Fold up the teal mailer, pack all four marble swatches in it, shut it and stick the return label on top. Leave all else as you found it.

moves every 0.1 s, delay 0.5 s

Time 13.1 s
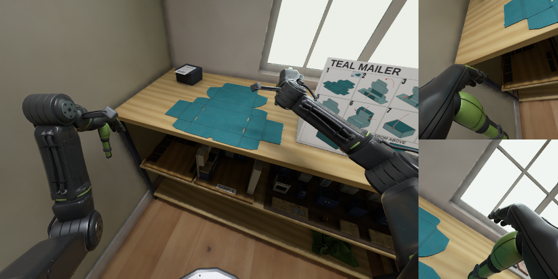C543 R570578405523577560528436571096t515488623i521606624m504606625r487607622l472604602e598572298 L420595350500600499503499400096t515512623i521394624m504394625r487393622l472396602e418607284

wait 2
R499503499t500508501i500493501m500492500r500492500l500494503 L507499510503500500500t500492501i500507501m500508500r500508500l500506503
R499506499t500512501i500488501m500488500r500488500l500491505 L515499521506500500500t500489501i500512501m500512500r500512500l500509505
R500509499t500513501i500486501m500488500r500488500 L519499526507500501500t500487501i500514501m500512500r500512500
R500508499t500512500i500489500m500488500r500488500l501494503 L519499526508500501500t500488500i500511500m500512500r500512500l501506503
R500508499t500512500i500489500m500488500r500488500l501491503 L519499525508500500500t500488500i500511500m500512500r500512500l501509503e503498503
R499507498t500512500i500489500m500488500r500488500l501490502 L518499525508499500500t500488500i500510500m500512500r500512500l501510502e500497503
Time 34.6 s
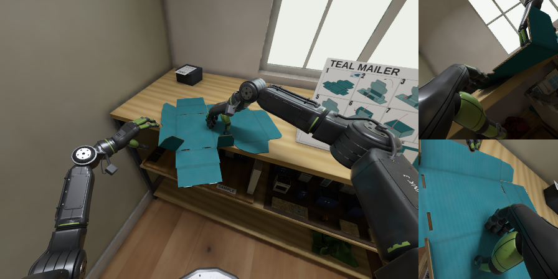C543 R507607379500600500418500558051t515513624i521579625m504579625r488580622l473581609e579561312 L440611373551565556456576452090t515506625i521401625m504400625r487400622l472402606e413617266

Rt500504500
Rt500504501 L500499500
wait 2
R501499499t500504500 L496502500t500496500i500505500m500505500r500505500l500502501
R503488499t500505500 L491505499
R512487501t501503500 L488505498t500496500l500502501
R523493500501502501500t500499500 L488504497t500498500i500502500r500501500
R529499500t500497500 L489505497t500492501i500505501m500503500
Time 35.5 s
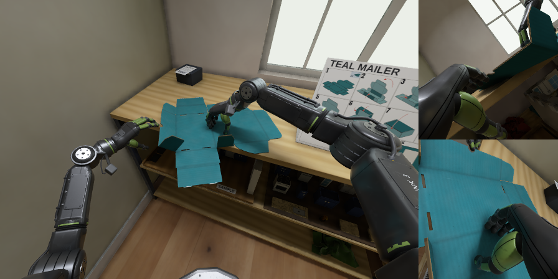C543 R507607379500600499418500558051t515513625i521579625m504579625r488580622l473581609e579561312 L440611373551565556456576452090t515506625i521401625m504400625r487400622l472402606e413617266

R528501501500502500500 L490505498t500498500i500501500m500501500
R517505501 L494503499t500501499i500498500
R505508500 Lm500499500
R500509499
R498509499
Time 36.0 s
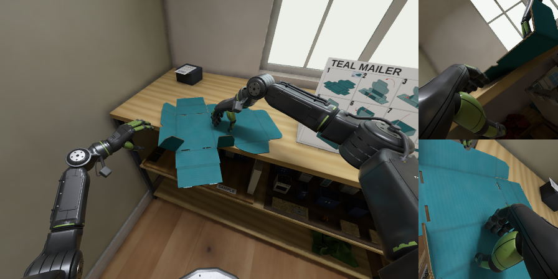C543 R514604378500600500419500559047t515517625i521579625m504579625r488580622l473581609e583560309 L435614372552565556457576452080t515501625i521406625m504405625r487405622l472404607e411617265

R493508498 L500499499
R487508498
R479507497
R472507496t505504500e486500506
R473507496t505510500i500497500m500499500
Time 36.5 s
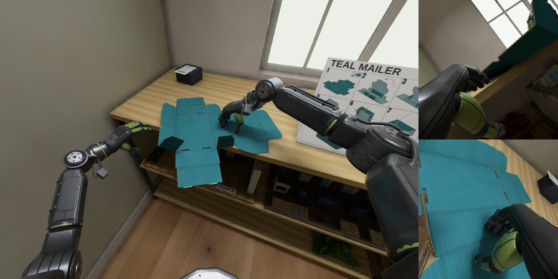C543 R520607379500600500420500560051t514514624i521579625m504579625r488580622l473581609e587562308 L432615372552565556456576452079t515500624i521406626m504406625r487405622l472404607e411617265

R478507496t505517499i500493500m500497500
R487509497t505521498i500491499m500496499
R496511498i500494499
Rt503511499i500499500m500501500
Rt503504501i500503501
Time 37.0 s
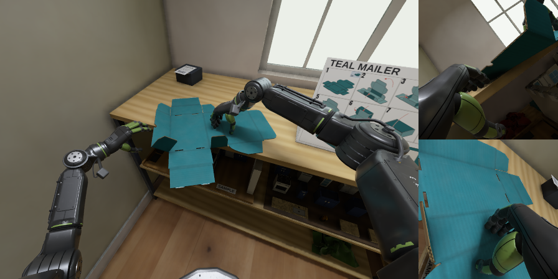C543 R509607379501600499420501560055t511508624i521579625m504578625r488580622l473581609e581561311 L432615372551565556456576452080t515501624i521406626m504406625r487405622l472404607e411617265

Rt502501501i500504501
Rt502499501i500505501m500502501
Rt502498501
Ri500504500
R500511498500500501500t502498501i500504500 L508500501500501500500t500505500i500495500m500495500r500495500l500496498
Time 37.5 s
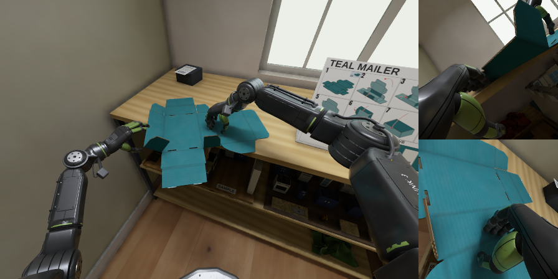C543 R506607379500600499420501560038t513520623i521571624m504576624r488580622l473581609e578561312 L432615373551565556456576452080t515501624i521406626m504406625r487405622l472404607e410617266

Rt502497501m500501500 L522500504500502500500
L527489504497499502500m500496500
Ri500501500m500501500 L521469500493493506500m500498500e494496500
L516454497490489508500m500498500e487491503
L520449498489487508500m500499500e491487515
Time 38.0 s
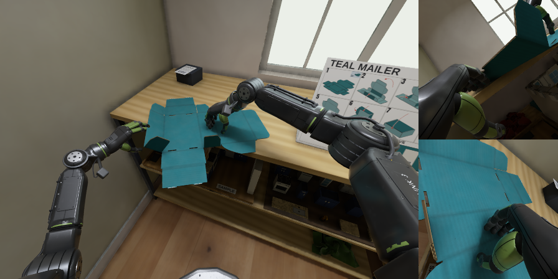C543 R506607379500600500420500560044t513518624i521577625m504578625r488580622l473581609e579561312 L433615373552565556456576452082t515502624i521404626m504405625r487404622l472404606e411617266

L521455501490488507500i501497499
L520466503492491505500i502495498
L519475503493493504500
L519479503493493503500i502494498
L519480503493493503500i502494499
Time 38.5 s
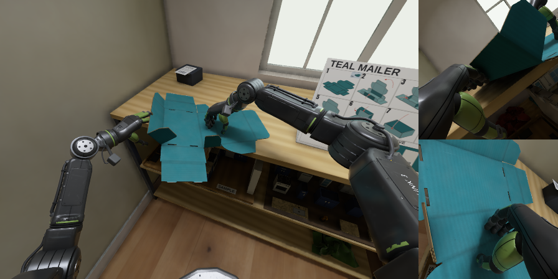C543 R506607379499600500420499560046t512517624i521577625m504578625r488580622l473581609e579561312 L443602373540575553456566440088t515506624i520404626m504400625r487400622l473402606e410615267

L520482504493494503500i501494499
L521483504493494503500i501494499
L522484505492494503500
L526483506491493504500
L535480509488490504500i502497500e525467535
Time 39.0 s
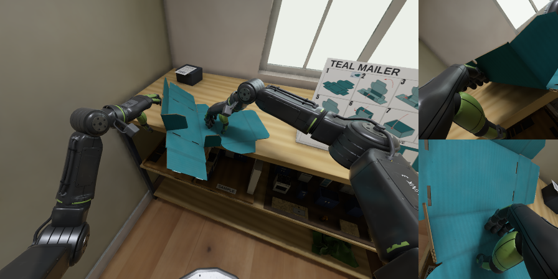C543 R506607379498600500420499560046t513517624i521577625m504579625r488580622l473581609e579562312 L453586374523586546463552423089t515506624i521403625m504400625r487400622l473402605e413607282

L542480511486488504500e522454538
L545482512485488504500e520445536
L544486513484488503500i501499500e524443530
L542490513484488502500i501500500e530445524
L540493513485489501500i501501500e536448518
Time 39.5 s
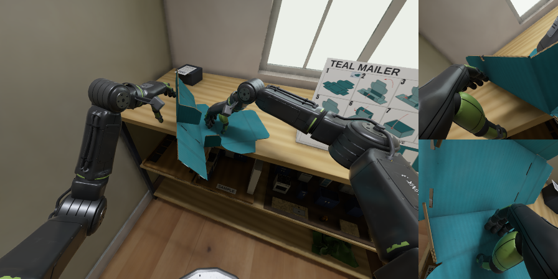C543 R506607379499600500420499560046t513517624i521577625m504579625r488580622l473581609e579562312 L463577376513592537471539413091t515506624i521399625m504400625r487400622l473402605e421600293

Rt502498500 L538496512486489500500e541452512
L529500509490491500500i501501500e533466505
L515508504e514486502
Rt501498500i500502501 L504513502
Ri501502501 L500516501497502499500
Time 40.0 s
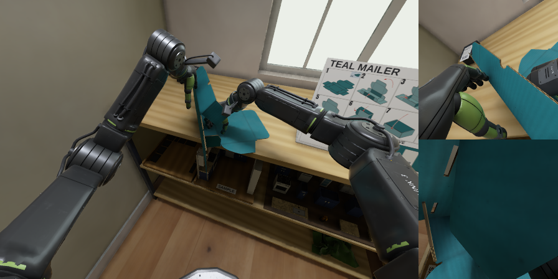C543 R506607379499600500420499560046t513518624i521578625m504579625r488580622l473581609e579561312 L485569382501599512491512401091t515506624i521398625m504400625r487400622l473402605e434571310

L499518501i505498500
L497518501
Rt501498501i501502501 L496517501i506498500
Rt501497501i502502501
Li506499500
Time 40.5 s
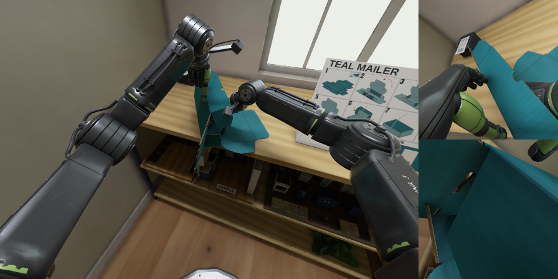C543 R506607379497600501420497560048t514515624i520578625m504579625r488580622l473581609e579562312 L494569385500600503502503400090t515506624i518401625m504400625r487400622l473402605e445557314

Rt501496501 Li507499500
Rt502495501 Li506501501
hold
Rt502495501 L500505501i503504501
Rt502494501 L500491502
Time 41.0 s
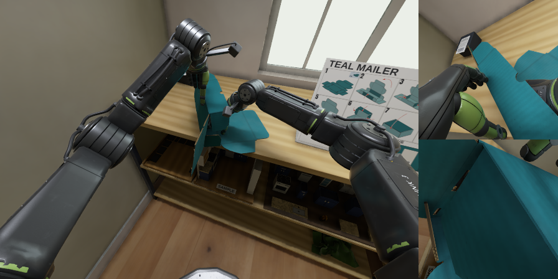C543 R506607379498600501420498560047t514517624i521579625m504579625r488580622l473581609e579562312 L493569385501600504502504400090t515506624i519400625m504400625r487400622l473402605e443559314

L500482503i502505501
L500481501e500477501
Rt501495500i499503500 L499486499499501500500e496483500
Rt501494500 Le498493500
Ri499503500 L498505499i500501500
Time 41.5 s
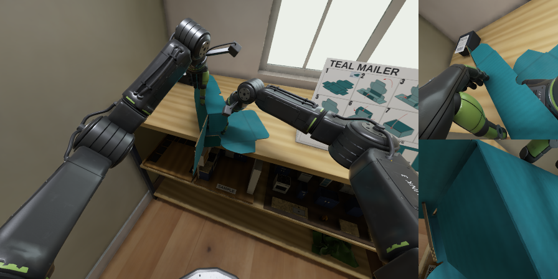C543 R506607379499600500420499560048t515516625i522579626m504579625r488580622l473581609e579562312 L493569385501600502502502400091t515506624i523398625m504400625r487400622l473402605e444559313

Rt501494500 L499518499i499500500
Ri499500500 L499525499
Ri500498500 L499524499i498500500
Rt501493501 L499519500
L498514500i497501501
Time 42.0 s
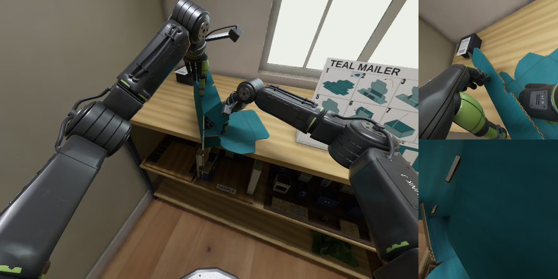C543 R505607379499600500420500560049t515515624i521580626m504579625r488580622l473581609e578561312 L493563385501600500501500400089t515506624i524402626m504400625r487400622l473402605e444551313

Lm500500501
Lt501500501i497501500
Rt502492501
R501508498t502487500i500503500m500504500r500503500l500504500
R501500498 Lm500500502
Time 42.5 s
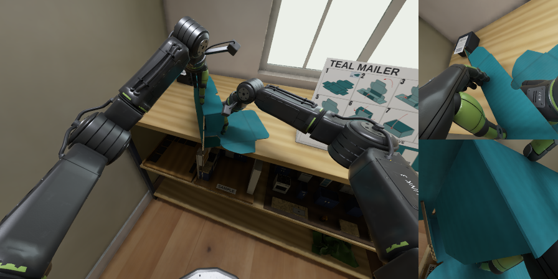C543 R505607379499600500420500560048t514516624i521580626m504579625r488580622l473581609e578561312 L493570385501600502501502400090t515506624i523401625m504400624r487400622l473402605e442557313

R508491496499504501500t503486500r500503500
R521483493497511503500t501494500
R530480488495516504500t499504500 Lm500499502
R529480483494518504500t498508500 Lt501499500i501500500
R523481477494518504500
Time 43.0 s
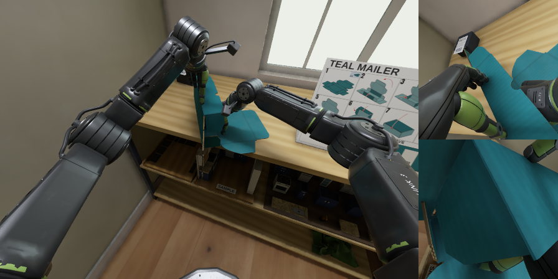C543 R506607378500600499420501560058t515509624i521582626m504582625r488582622l472585609e578561312 L493569385501600502500502400090t515506625i520401626m504401624r487400622l473402605e442556313

R516481471494518504500e528487484 Li501499500
R511481466494518503500 Lt501499500
R506480463493518503500t500501500 Lt501499500
R501479463493518504500
R495477465493518504500 Lm500499502
